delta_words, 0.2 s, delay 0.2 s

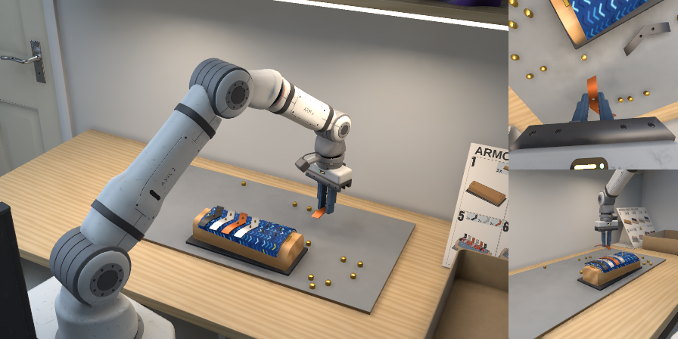R 189 810 1321, 0 100 0, -66 0 75, 17. Camera 896, 1 47 88, 100 -1 0

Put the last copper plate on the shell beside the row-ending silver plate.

R left 82 up 26 near 55 tipaway 0 close 9
